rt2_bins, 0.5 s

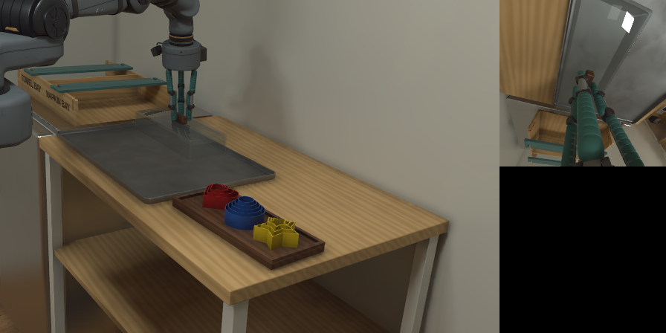R 692 328 933, 10 8 -99, -49 -86 -12, 29. Camera -186 -1093 1397, 59 74 -34, 80 -60 8

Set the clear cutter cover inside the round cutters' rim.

0 116 87 164 128 129 128 217
